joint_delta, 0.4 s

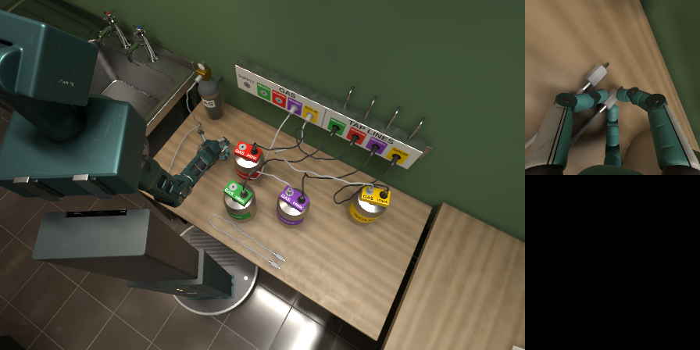R joints 22 0 64 41 -40 40, 457 -139 19, 52 -46 -72, -32 -88 34, 17, tips 0 -17 151, 14 8 151, -15 9 151. Torso joints 822. Base. Camera -261 -323 1293, 41 1 -91, -3 -100 -2

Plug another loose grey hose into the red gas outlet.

R499495513491494511487t500525484i471483477m530481475 B500500500
